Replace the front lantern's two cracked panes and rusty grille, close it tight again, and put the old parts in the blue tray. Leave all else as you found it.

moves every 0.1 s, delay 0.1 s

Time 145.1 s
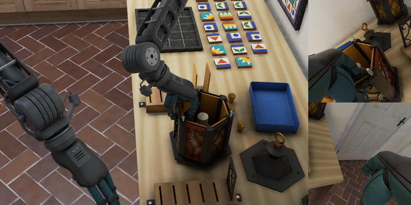C543 R470685379500600500578500437096t515488623i521606624m504606625r487607622e387603447 L519701451499600500401499487020t515471624i524436626m506435625r490460566e526621526

L494500500
hold
Li500502499m500502499
Li500503499m500503499
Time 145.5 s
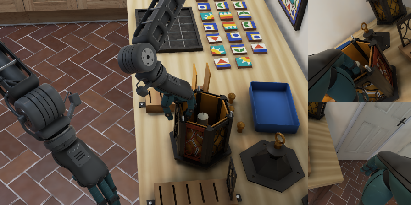C543 R470685379500600500578500437096t515488623i521606624m504606625r487607622e387603447 L517701451500600500401500487022t515471625i524434626m507434626r490460566e525621526

Lm500504499
Li499504499
L497500500m500504499
L496500500i499505499m500505498
L495499500
L496497500
L496495499i499506499m499506498
L496493499
L496491499i499507499m499507498
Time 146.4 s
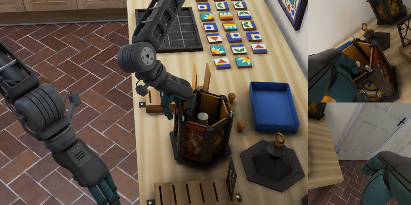C543 R470685379500600500578500437096t515488623i521606624m504606625r487607622e387603447 L517700451500600500401500487023t515471625i524434626m507433626r490460566e525621526

L496489500i499507498e494498505
L496489500i499508498m500508497e490497506
L496489499500501500500e490497506
L496490499m500508497
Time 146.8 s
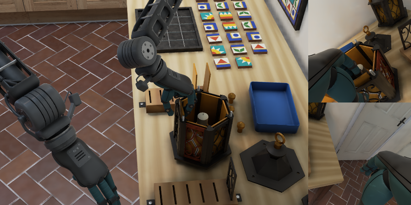C543 R470685379500600500578500437096t515488623i521606624m504606625r487607622e387603447 L517695451500600500401500487022t515471625i524434626m506434626r490460566e523620529

L495492499i499508498
L495495499
hold
Li500508497m500508497
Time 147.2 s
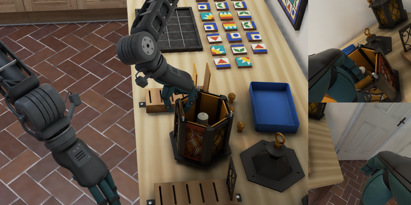C543 R470685379500600500578500437096t515488623i521606624m504606625r487607622e387603447 L517693451500600500401500487021t515471625i524435626m506435626r490460566e522620530

hold
Lt500495500i500505498m500505498
L495498499i499502500m500502499
L495497499t500495500i499501500m500501500
Lt500495500i499501500
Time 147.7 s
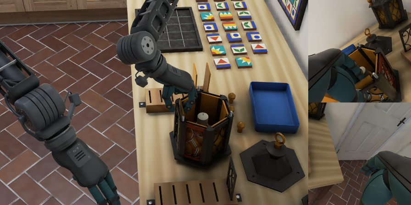C543 R470685379500600500578500437096t515488623i521606624m504606625r487607622e387603447 L517693451500600500401500487018t515467625i524434626m507434626r490460566e522620530

Lt500495500m499502499
Lt500495500
Lt500495500
Lt500495500m500503499
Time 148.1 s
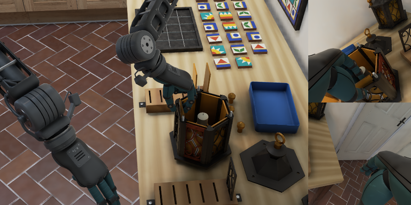C543 R470685379500600500578500437096t515488623i521606624m504606625r487607622e387603447 L517692451500600500401500487014t515461625i524432626m506432626r490460566e522620530

Lt500499499i500504499
Lt500495497i499507498m500506497r500500498
Lt501490495i499510497m500509496r500500497
Lt501487494i498512497m499511496r500500497
